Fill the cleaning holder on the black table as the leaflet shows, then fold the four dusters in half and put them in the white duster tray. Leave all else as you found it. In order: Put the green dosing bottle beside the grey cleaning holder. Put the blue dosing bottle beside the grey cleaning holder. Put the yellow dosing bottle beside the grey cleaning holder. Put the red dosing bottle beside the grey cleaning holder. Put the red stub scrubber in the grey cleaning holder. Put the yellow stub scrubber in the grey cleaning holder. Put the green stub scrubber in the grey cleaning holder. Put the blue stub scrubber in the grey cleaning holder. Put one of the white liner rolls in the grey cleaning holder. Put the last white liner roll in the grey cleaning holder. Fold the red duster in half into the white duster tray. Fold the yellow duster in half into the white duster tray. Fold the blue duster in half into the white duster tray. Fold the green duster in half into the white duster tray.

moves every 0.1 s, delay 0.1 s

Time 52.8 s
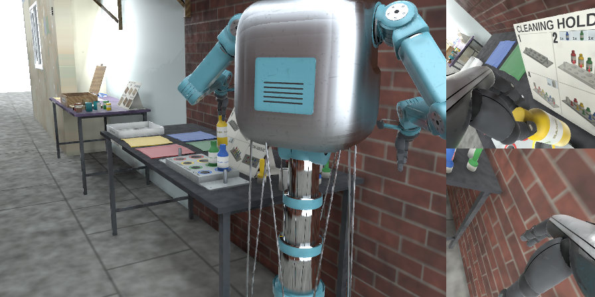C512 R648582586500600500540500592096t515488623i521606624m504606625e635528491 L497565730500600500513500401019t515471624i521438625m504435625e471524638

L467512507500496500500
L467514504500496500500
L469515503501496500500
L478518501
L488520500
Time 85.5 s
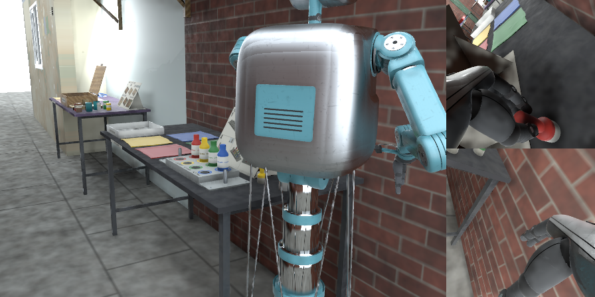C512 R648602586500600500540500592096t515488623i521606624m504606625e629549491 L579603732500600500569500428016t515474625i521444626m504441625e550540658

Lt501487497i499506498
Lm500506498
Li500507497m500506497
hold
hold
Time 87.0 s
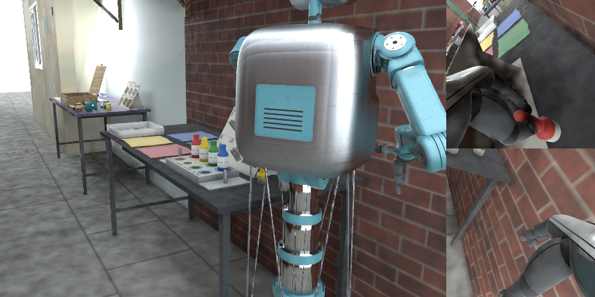C512 R648602586500600500540500592096t515488623i521606624m504606625e629549491 L585582720500600501565500424013t516471624i521444625m503442625e548546653

L515486464499506500500
L512487463499506500500
L503488461499507500500
L493490462500508500500e495520469
L482493465500508500500e495522459
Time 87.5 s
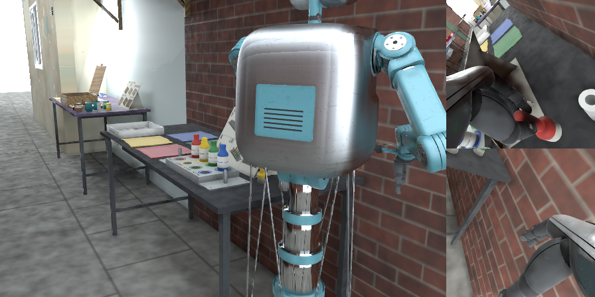C512 R648602586500600500540500592096t515488623i521606624m504606625e629549491 L590575700500600500555500416013t516471624i521445625m504442626e547553644

L475495467499508501500e490521460
L470496471500508501500e483518466
L466497475500508501500e478516470
L463498480500507501500e475513475
L461498484499505501500e473510480
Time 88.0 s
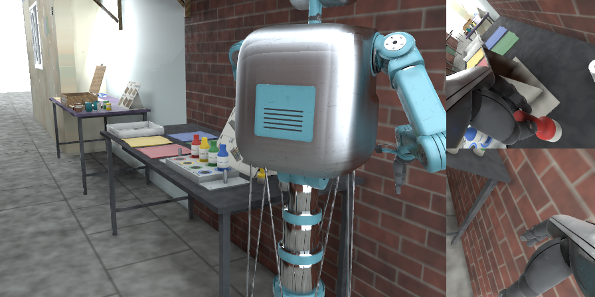C512 R648602586500600500540500592096t515488623i521606624m504606625e629549491 L575572684501600500541500409013t516471624i521445625m504442626e539564624

L459498490499503501500
L459498495500503501500
L459498500500503501500
L459498505500503500500t500484495m501509495
L460497512500502500500
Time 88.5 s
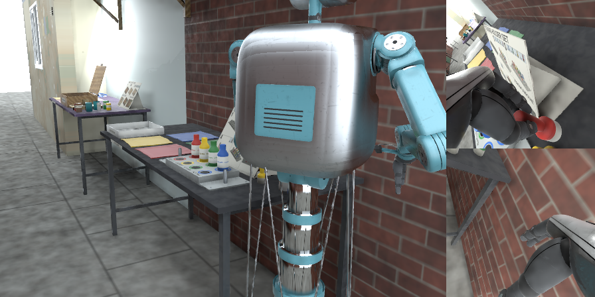C512 R648602586500600500540500592096t515488623i521606624m504606625e629549491 L553571680500600500535500406013t516471624i521445625m504442626e523568617

L463496519
L467496524500501501500
L469496528500502501500e482496519
L470495530
L470495530500501500500t499489497i499504499m500507497
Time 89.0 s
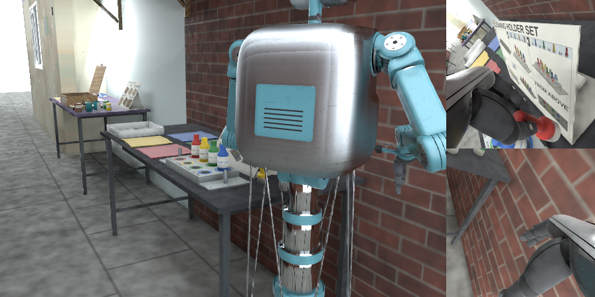C512 R648602586500600500540500592096t515488623i521606624m504606625e629549491 L534569692500600500532500405013t516471624i521445625m504442625e512567621

L471495530
L471495530500501500500t499488497
L471495530501502500500t500486496i500507497m501508496
L471494530t500485496
L471493531t500484496i500508497m501509496
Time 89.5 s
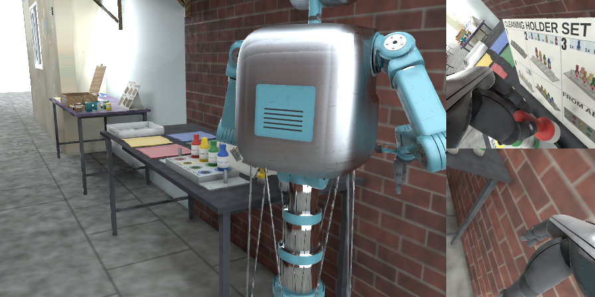C512 R648602586500600500540500592096t515488623i521606624m504606625e629549491 L518566709500600499530499404013t515471624i521445625m504442625e505564632

L472494531500499500500
L472493530i499507498
L472492530501499500500t500484495
L472492531501498501500
L472493531
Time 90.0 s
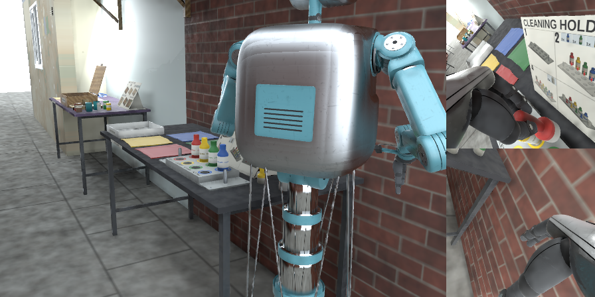C512 R648602586500600500540500592096t515488623i521606624m504606625e629549491 L502563725500600499531499405013t515471625i522445625m504442625e500557644

L472493531501499500500
L472492530501498500500
L470492528
L467494524500498500500
L463496517500497500500
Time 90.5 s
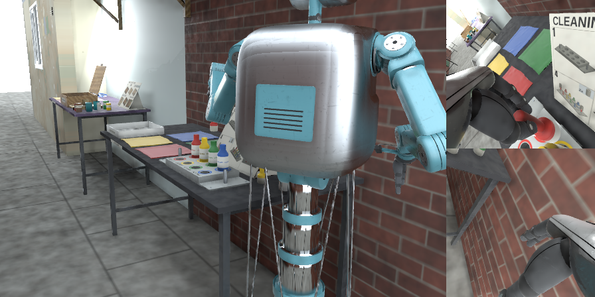C512 R648602586500600500540500592096t515488623i521606624m504606625e629549491 L486559741500600499534499406013t516471624i521445625m504442625e495547655

L461497510501497501500
L459499503501496501500
L458501497501495500500t500487497i499506498
L458502494501495500500t500489497i499504498m500508496
L459503494500496501500t500487497i499505498m500509496
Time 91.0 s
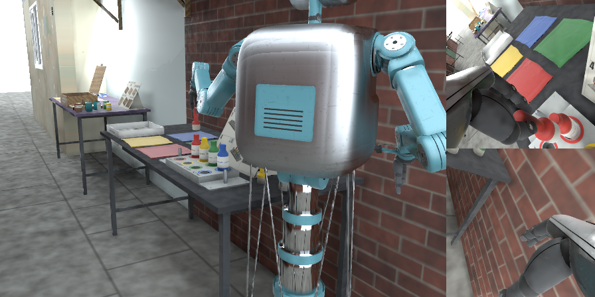C512 R648602586500600500540500592096t515488623i521606624m504606625e629549491 L465558744501600500540500409013t515471625i521445625m504442625e487540658

L462509494500496501500t500485496i499506498
L467518495500497500500t500484495i500507497
L478529497500498500500
L490537498m501509495
L497542499m501510495
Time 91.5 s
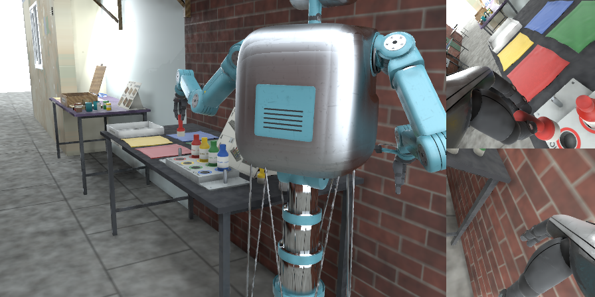C512 R648601586500600500540500592096t515488623i521606624m504606625e629549491 L448568742501600499545499411012t516471624i522445625m503442625e481539655

L498541500
L499537500t500486496i499505498m501509496
L499530499t500484495i499506498
L499522499m501510495
L499514500t499489497i499503499m500508496
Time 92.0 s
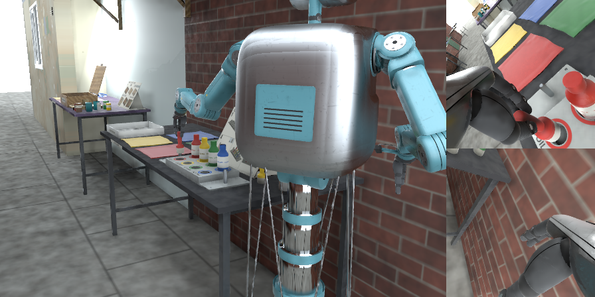C512 R648601586500600500540500592096t515488623i521606624m504606625e629549491 L447587741500600499545499411012t516471624i522445625m504442625e484543653

L500506500
hold
L500500500
hold
hold
L500502501
